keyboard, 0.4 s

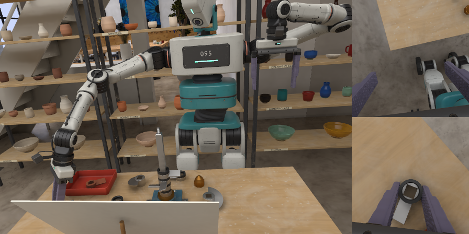R -483 570 685, -27 94 -21, -62 0 79, 41. L 348 229 865, 0 100 0, -99 0 14, 128. Base. Camera 587, -3 35 94, 100 8 0

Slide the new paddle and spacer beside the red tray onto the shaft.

R> d1 r16 x11
